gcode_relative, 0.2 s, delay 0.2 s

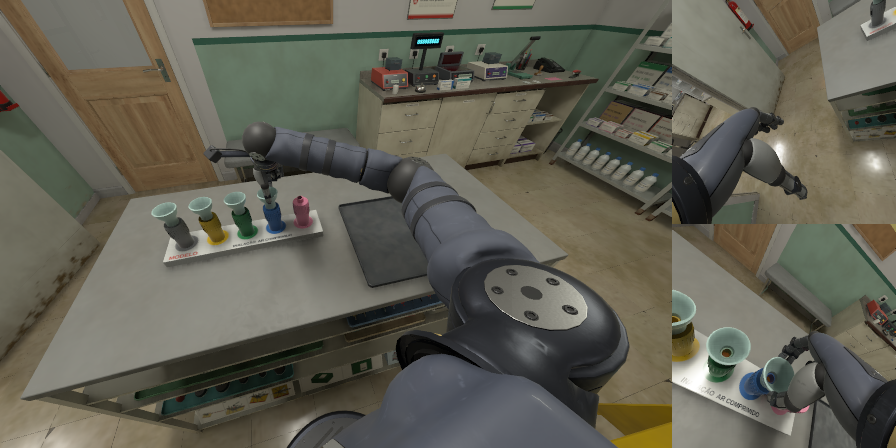R 655 -260 169, 1 3 -100, 90 -43 -1, 51, tips 15 12 125, 23 78 126, 6 78 126, -10 41 59, -22 40 53. L 349 506 295, 0 0 -100, -100 0 0, 96, tips 15 12 123, 21 -106 124, 4 -106 125, -13 -107 122, -28 -104 102. Base. Head -41 45. Camera 112 -53 579, 54 -46 -70, -65 -76 0

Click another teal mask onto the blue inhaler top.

T1 G91 G1 X-1.8 Y0.9 Z4.0 A-0.4 B0.0 C0.0 S58.4
T1 M100 (thumb) 0.2 -3.4 0.0
T1 M100 (index) 0.1 3.8 0.1
T1 M100 (middle) 0.0 3.8 0.2
